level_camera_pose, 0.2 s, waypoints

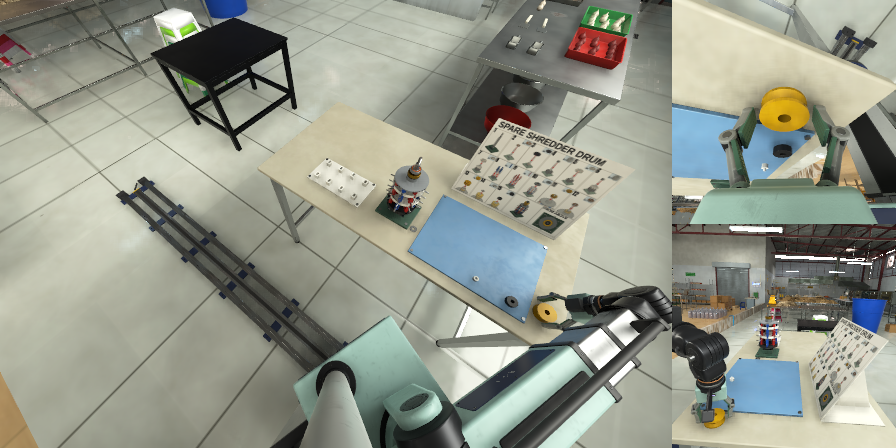R 677 773 107, -25 97 6, -25 0 -97, 72. Base. Camera 783, 0 87 49, 100 0 0
R669693277475597506475500403072 B500500500

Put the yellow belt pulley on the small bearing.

R669693277475597506475500403032
